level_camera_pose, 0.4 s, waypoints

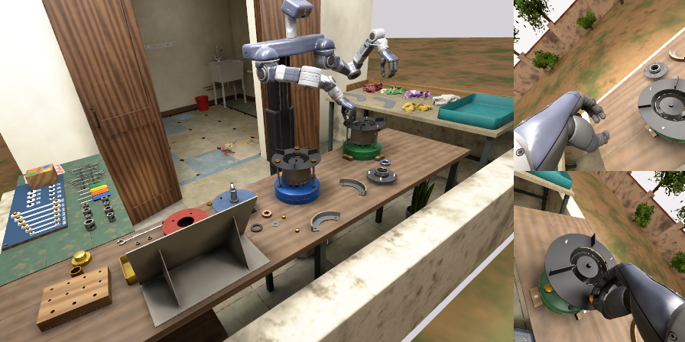R 475 562 1595, 0 100 0, 93 0 -38, 0, tips 12 37 124, 23 54 123, 6 51 122, -10 43 56, -22 42 51. L 715 356 1717, -1 100 0, -47 0 88, 22, tips 15 -28 124, 24 -65 125, 6 -65 125, -10 -41 65, -22 -39 59. Base. Camera 782, -4 47 88, 100 9 0
R619641649500600500593500462000t500500500i500500500m500500500r500500500l500500500 L679589679499600500453500588022t500500500i500500500m500500500r500500500l500500500 B500500500

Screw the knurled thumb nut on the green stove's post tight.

R619642649500600500547500412000t503506498i500501501m500502501l501499500 L679589679499600500453499588022t500500499i500499500
